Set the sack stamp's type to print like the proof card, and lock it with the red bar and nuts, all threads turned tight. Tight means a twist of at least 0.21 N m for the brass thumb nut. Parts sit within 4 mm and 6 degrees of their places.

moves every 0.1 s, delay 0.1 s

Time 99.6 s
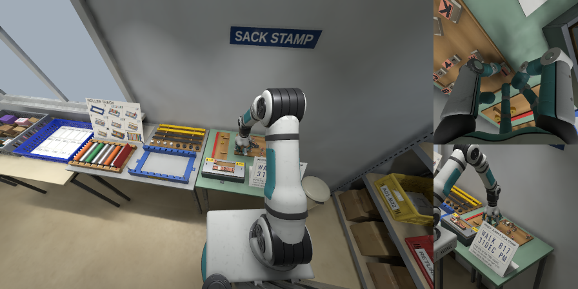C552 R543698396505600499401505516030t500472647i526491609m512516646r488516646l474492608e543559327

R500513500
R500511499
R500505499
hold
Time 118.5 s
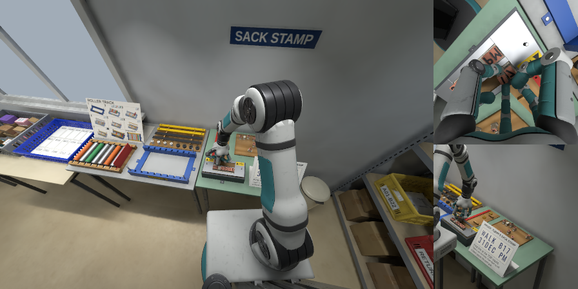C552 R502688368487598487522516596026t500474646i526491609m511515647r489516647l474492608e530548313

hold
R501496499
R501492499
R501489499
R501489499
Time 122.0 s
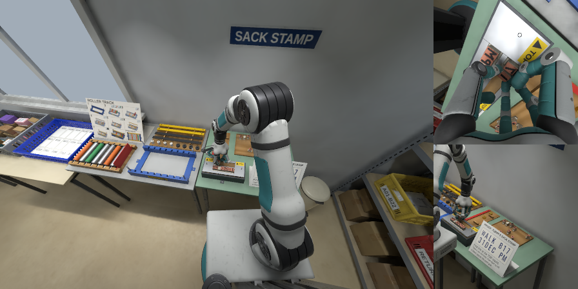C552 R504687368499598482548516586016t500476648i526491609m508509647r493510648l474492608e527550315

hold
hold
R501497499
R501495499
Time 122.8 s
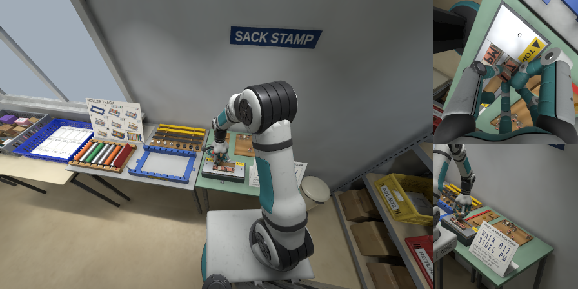C552 R504684368499598482548516586016t500476647i526491609m507510646r493510647l474492608e528548313

R501490499
hold
hold
R500498500503492500500
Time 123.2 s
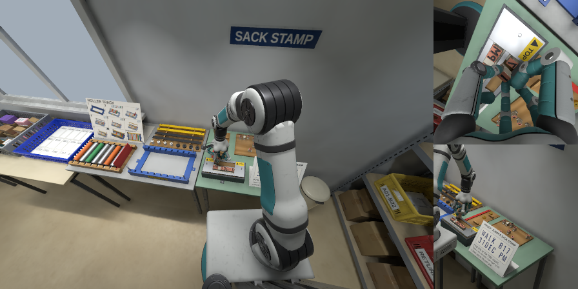C552 R504681368499598482548516586016t500476647i526491609m507510646r493510647l474492608e528547311

R500497500505484500500
R499497499506481499500
R499497499505482499500
R500499500503489500500
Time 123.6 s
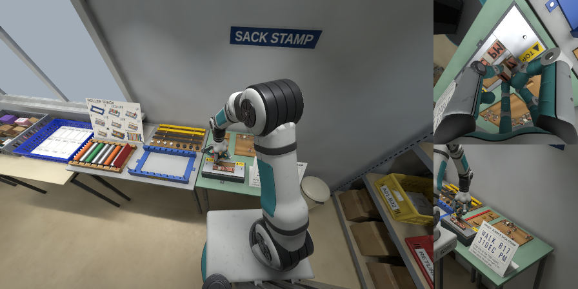C552 R504680368503599489528510596016t500476647i526491609m507510646r493510647l474492608e528545309

R501502500
R501506499
R500509499
R500510499
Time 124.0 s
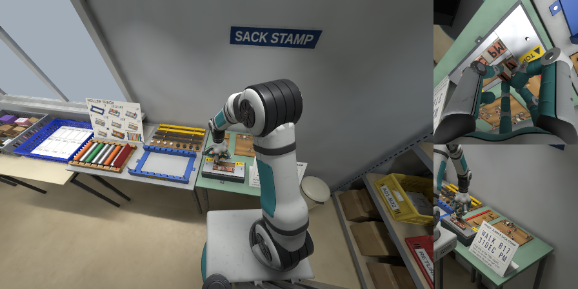C552 R503682368504599491522508597016t500476647i526491609m507510646r493510647l474492608e527545308

R499509499
R500507499
R500505499
R501502500501500500500
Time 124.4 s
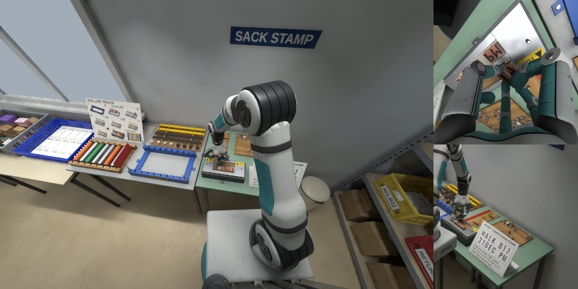C552 R503686368504599491522508597016t500476647i526491609m507510646r493510647l474492608e526547311

R501501501502500500500
R501501499504500499500
R500502497507500499500
R500501496509500499500
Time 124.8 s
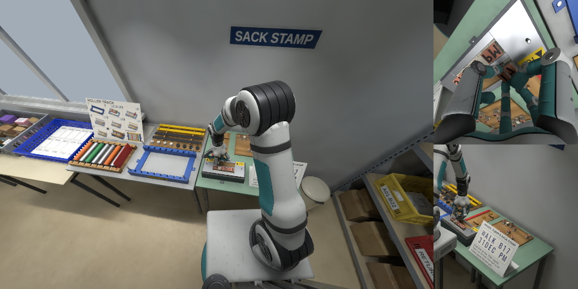C552 R503687369505600495522504597016t500476647i526491609m507510646r493510647l474492608e525547311

R500501495509500499500
hold
hold
R501500499
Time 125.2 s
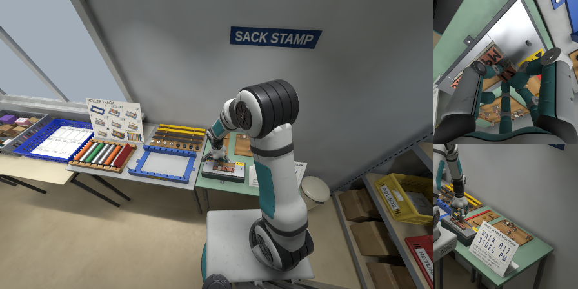C552 R503688368506600505522494597016t500476647i526491609m507510646r493510647l474492608e525545307

hold
Rt500494500m505507500r495506500
Rt500491500r495507500
Rt500489499m505507500r495507500
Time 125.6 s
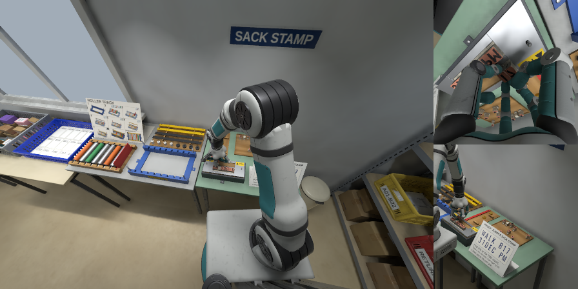C552 R502688368506600505522494597021t500474646i526491609m509512645r491512647l474492608e525545307

Rt500489500m504505500r497504501
Rt500491502m501502500r500500501
Rt500495504m500500501
Rt500498505m499499500
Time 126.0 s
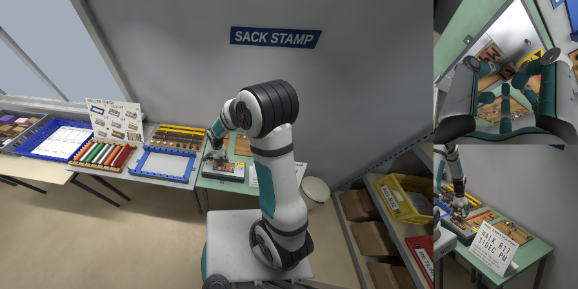C552 R502687368506600505522494597033t500469645i526491609m513518645r488516648l474492608e525545307

Rr501499500
hold
Rt500497502
Rt500497502
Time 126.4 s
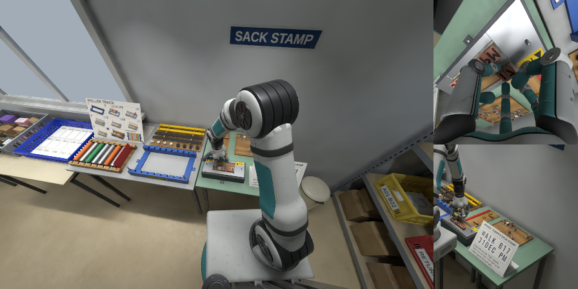C552 R502687368506600504522494597029t500471648i526491609m512517645r489515648l474492608e525545307

Rt500497502
Rt500497502
hold
R501499498
